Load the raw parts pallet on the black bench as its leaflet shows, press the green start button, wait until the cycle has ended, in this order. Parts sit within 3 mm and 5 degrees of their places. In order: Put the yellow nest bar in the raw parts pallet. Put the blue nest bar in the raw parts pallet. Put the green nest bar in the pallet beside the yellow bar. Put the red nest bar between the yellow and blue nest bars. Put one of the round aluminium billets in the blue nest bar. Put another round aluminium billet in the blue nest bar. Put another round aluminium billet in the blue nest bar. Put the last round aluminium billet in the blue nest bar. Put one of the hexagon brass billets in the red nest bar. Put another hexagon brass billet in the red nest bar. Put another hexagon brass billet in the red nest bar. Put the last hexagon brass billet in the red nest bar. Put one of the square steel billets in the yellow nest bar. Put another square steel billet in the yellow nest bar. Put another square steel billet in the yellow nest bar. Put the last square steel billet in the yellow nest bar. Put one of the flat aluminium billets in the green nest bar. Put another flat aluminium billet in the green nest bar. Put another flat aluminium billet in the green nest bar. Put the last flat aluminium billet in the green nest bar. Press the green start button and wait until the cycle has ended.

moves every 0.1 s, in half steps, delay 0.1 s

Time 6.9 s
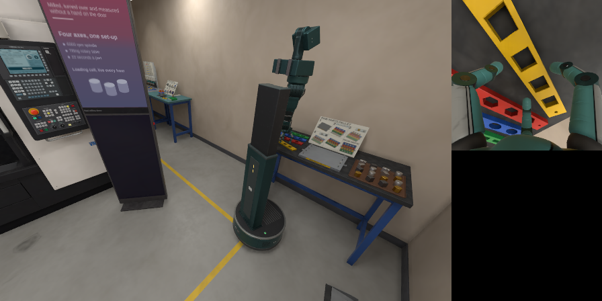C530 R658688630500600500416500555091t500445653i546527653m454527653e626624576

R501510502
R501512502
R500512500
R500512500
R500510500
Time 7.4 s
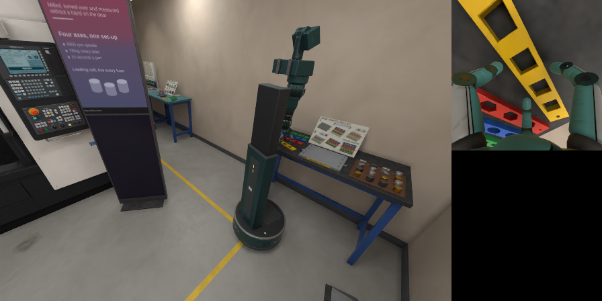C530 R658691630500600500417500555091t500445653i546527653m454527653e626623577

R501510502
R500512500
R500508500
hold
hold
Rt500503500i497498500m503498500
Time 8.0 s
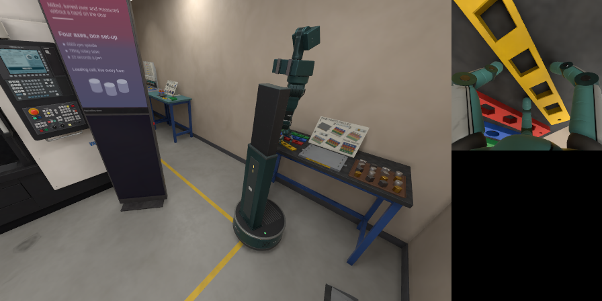C530 R658693630500600500417500555091t500445653i546527653m454527653e627623577

Rt500509500i492495500m508495500
Rt500511500i490494500m510494500
Rt500512500i490494500m510494500
Rt500512500i498499500m510494500
Rt500513500i501501500m510494500
Rt500503499i496498499m503499499
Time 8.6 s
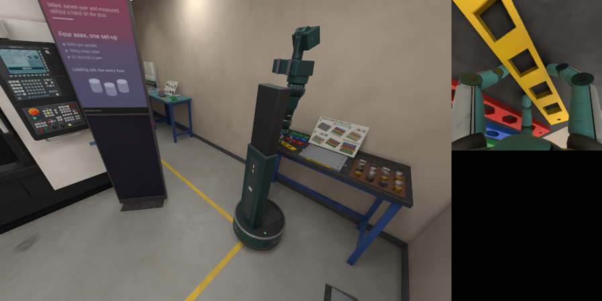C530 R658693630500600500417500555071t500458653i541523653m463521653e627623578

R499504498500500500500t500510496i481489496m513492495
Rt500519492i468482490m524486489
Rt500524491i463479486m529483486
R499496498
R501480497t500517493m522487489
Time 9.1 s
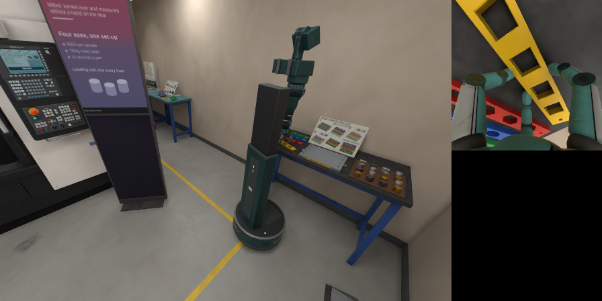C530 R658693630500600500417500555057t500469650i542524652m474515650e627623578

R506458495
R520440481502498499500t500512495
R536434464500494500500
R554446443500492500500
R568464434500490500500
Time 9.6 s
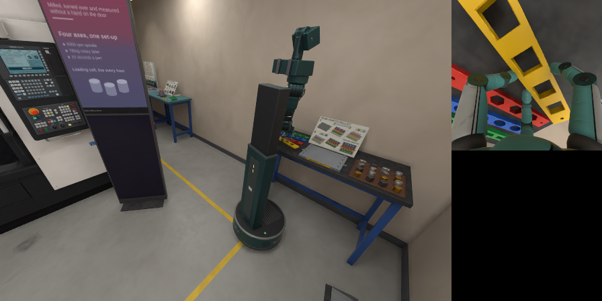C530 R663681625500600501415500553052t500474649i544526653m477513649e627626570

R573484427498490501500
R575492426500490500500
R577496426499490498500
R575498426499488498500
R575498426500488500500
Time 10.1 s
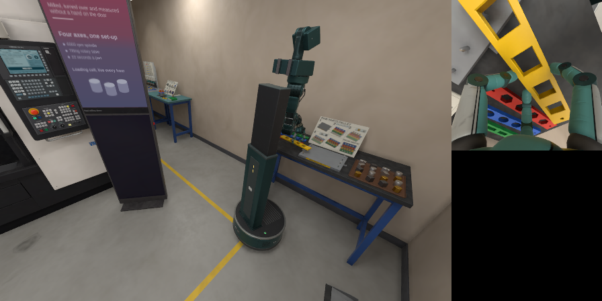C530 R681678608499600501411499545052t500474649i544526653m478513649e630629560

R574498425500490500500
R575498426499490498500
R575498426499490498500
R575496426499490498500
R575496426499490498500
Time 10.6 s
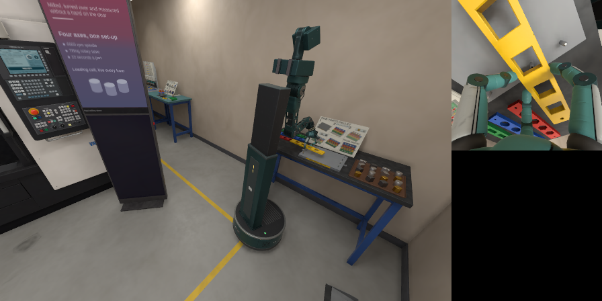C530 R701678588499600501407499536052t500474649i544526653m478513649e633630553

R575498426499488498500
R572498430500490500500
R564500436500492500500
R553502449499492498500
R537506463499494498500
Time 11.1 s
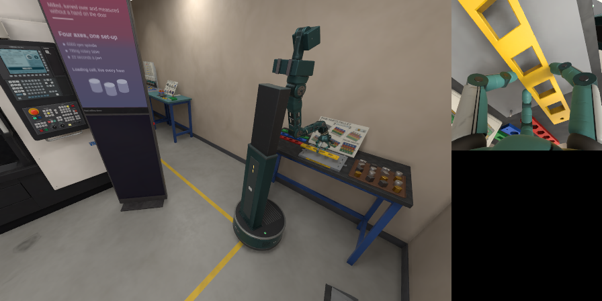C530 R720679569499600501404499527052t500474649i544526653m478513649e642628550

R524504477
R510502488
hold
hold
hold
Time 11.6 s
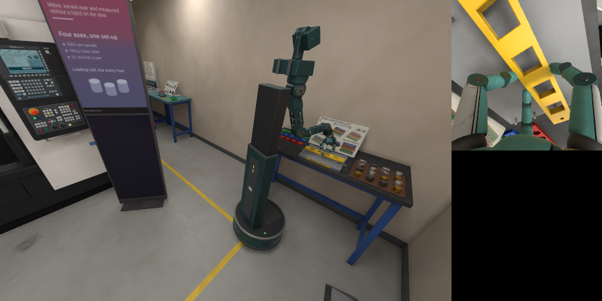C530 R726680563500600501403500525052t500474649i544526653m478513649e646627548

hold
R501498502498498501500
R502500504496500504500
R504502507494500505500
R503506505496500504500
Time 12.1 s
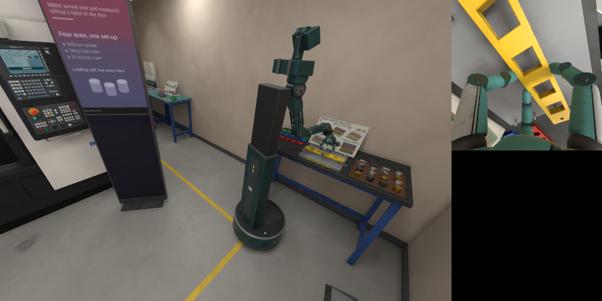C530 R726681563498600499403499524052t500474649i544526653m478513649e646627549

R499508503
R498508501
R498508501
R500508500
R500508500
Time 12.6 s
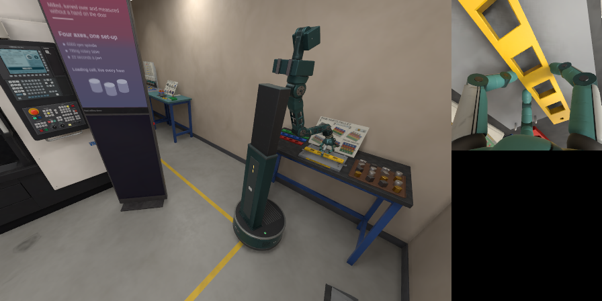C530 R726684564497600498403497524052t500474649i544526653m478513649e648626550

R500508500
R500510500
R500508500
R500508500
R498508501
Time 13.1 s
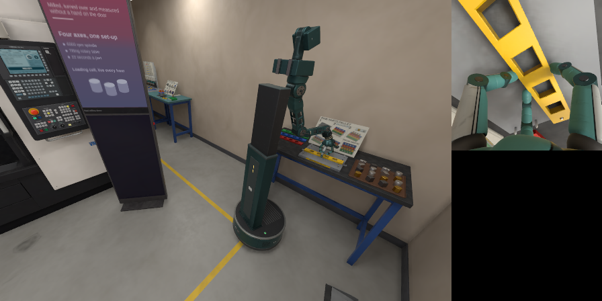C530 R726687564497600498403498524052t500474649i545526653m478513649e648626550

R500504500
hold
hold
R497496499m518490491
R496498497t500505498i467481490m511494495
R496498496t500488502i484491497m494504501
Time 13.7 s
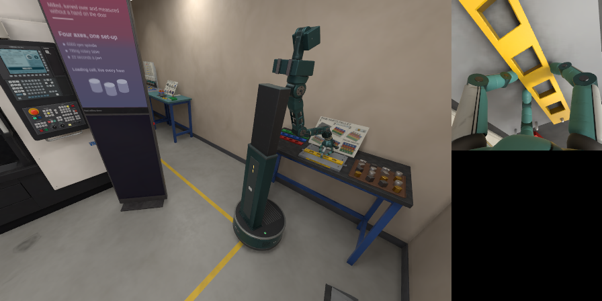C530 R726688564497600498403498524052t500474649i545526653m478513649e648626550

R496496496t500474504i499500500m478512504
R495494494t500472503i503501499m475515503
R496490497t500477502m476514502
R497484499t500492500i504502500m489507500
R496476502t500499500m497502500
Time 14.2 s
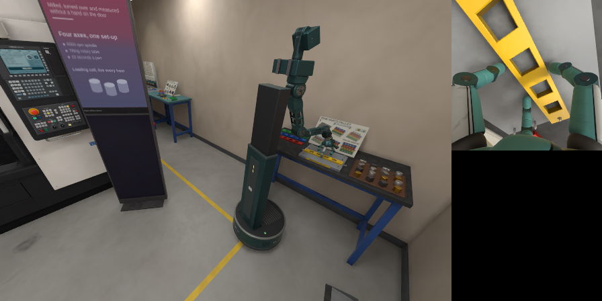C530 R726686563497600498403498524093t500444653i546527652m452528653e647626549

R485476510500500500500m502499500
R468476521t500502500
R450472530i499500500
R438466538502502499500
R429460545
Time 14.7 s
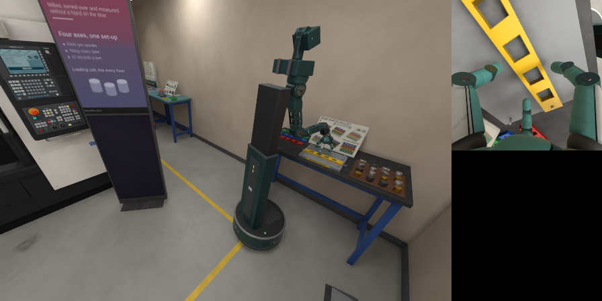C530 R719680567497600498403498524093t500445653i548528653m452528652e642628550

R421458549500500500500
R418456550500500500500
R418456550
R419456552
R421456551501502502500
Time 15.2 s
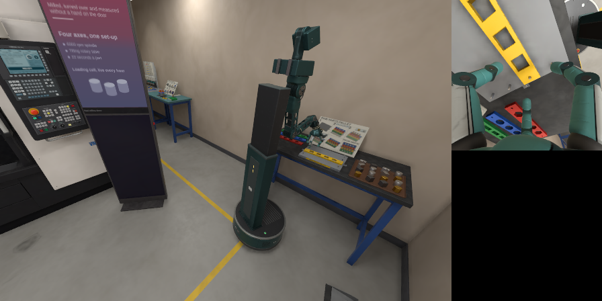C530 R699669580499600498403500525093t500446653i547527653m452527652e630631549

R427460546502502499500
R439466540
R454474530
R468482521
R483492511501500502500
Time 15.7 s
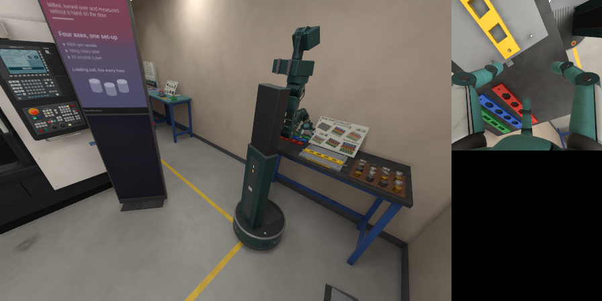C530 R682659591501600499403501526093t500446653i547527653m452527652e626631551

hold
hold
hold
B503500500
B512500501
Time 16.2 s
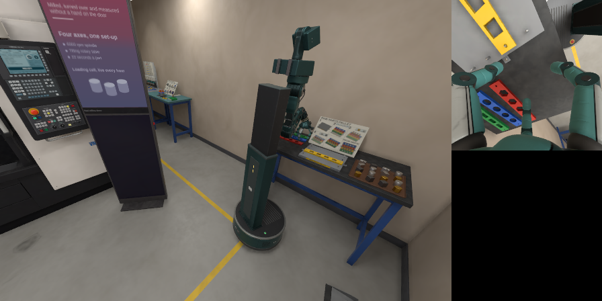C530 R679658592500600500403500526093t500446653i547527653m452527652e626631552

B525500502
R506502504 B538500502
B549500503
B558500504
B563500504
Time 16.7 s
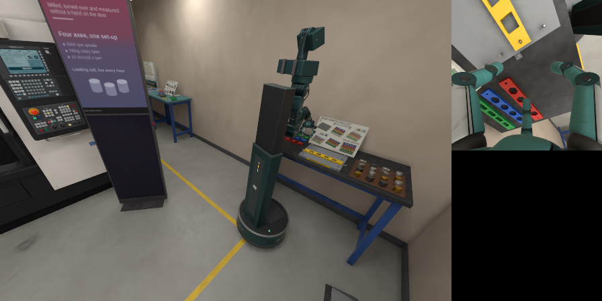C530 R692657599500600500403500526093t500446653i547527653m452527652e639631559

B564500504
B562500504
B558500504
B551500504
B541500503
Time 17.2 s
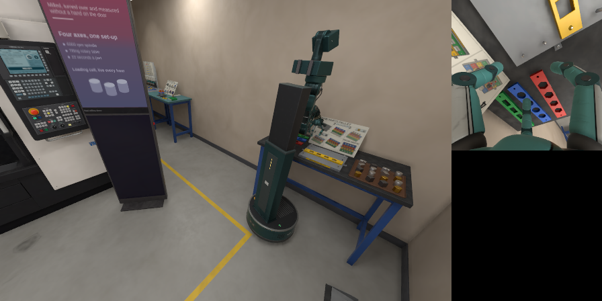C530 R721658616500600500403500524093t500446653i547527653m452527652e668631574

B529500502
B514500501
B504500505
B499500518
B499500536
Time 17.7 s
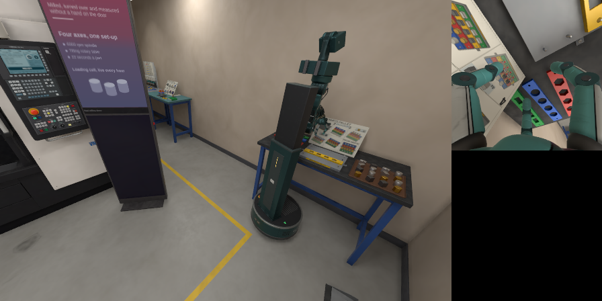C530 R731658623500600499403500523093t500446653i547527653m452527652e679631581

R499500503 B500500552
B500500562
B500500567
B500500564
B500500557
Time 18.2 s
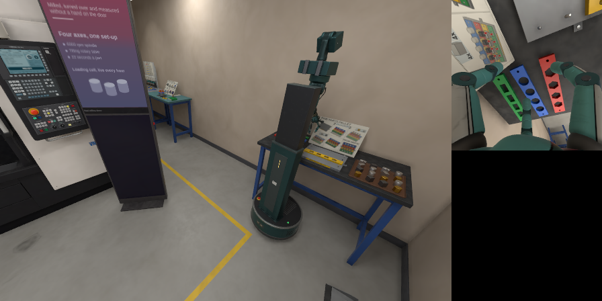C530 R718658637500600500400500505093t500446653i547527653m452527652e674631585

B500500543
B500500526
hold
R504500500
hold
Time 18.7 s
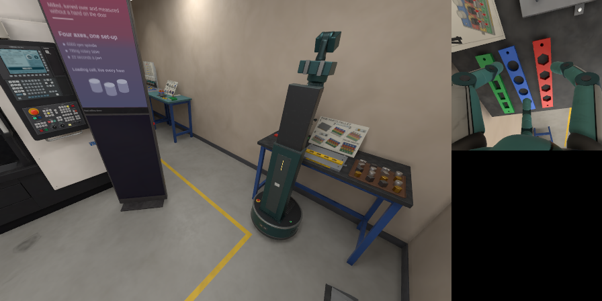C530 R706658645500600500400500491093t500446653i547527653m452527652e670631588

hold
hold
hold
hold
hold
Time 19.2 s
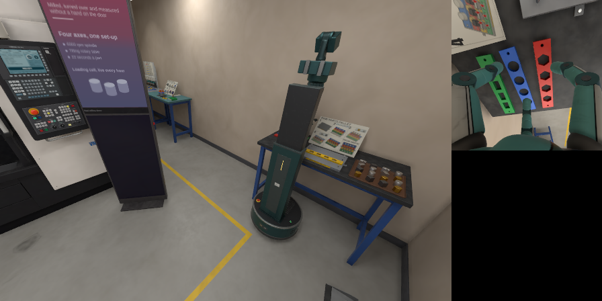C530 R707658644500600500400500491093t500446653i547527653m452527652e671631588

R500508500e500508500
R500522500e500522500
R500538500e500536500
R500548500e498542496
R500550500e498544496
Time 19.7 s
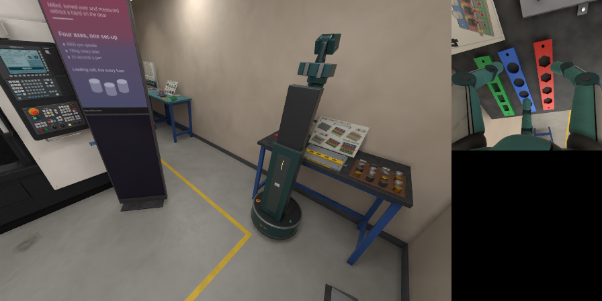C530 R707662644500600500400500491093t500446653i547527653m452527652e671635588

R500548500e499544498
R500544500e500544500
R500540500e500542500
R500532500e502540504
R500516500e503528505
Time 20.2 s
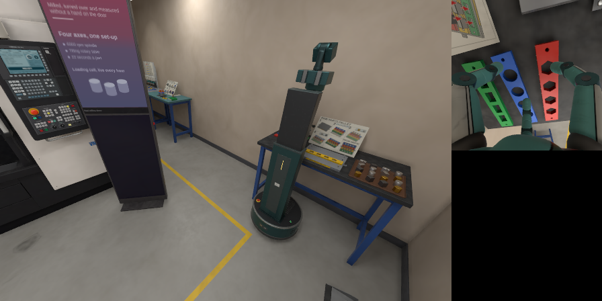C530 R707676644500600500400500491093t500446653i547527653m452527652e670649587

R500504500
hold
hold
hold
R495506516500504500500
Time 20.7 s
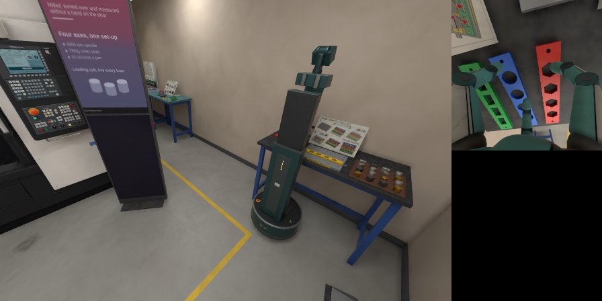C530 R707677644500600500400500491093t500446653i547527653m452527652e671650588

R488510533500508500500
R480514553500512500500
R476518564500514500500
R472522577500518500500
R469522581500520500500
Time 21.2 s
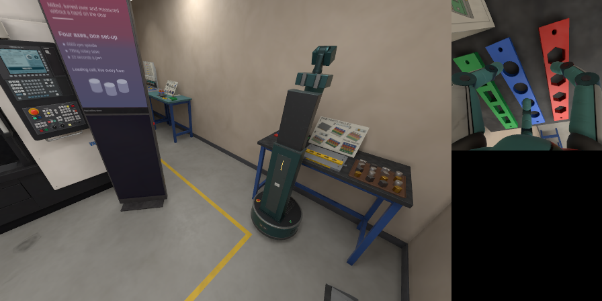C530 R703680654500600500400500499093t500446653i547527653m452527652e671649596

R471520575501518502500
R476518564503514501500
R483514547502510499500
R488508533502508499500
R493504517
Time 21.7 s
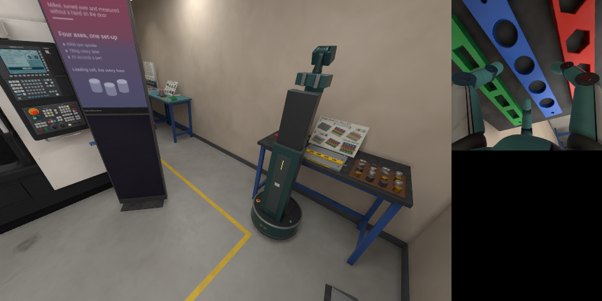C530 R697685672500600500401500514093t500446653i547527653m452527652e671643611

hold
R500500500
hold
hold
R501504502
R500508504
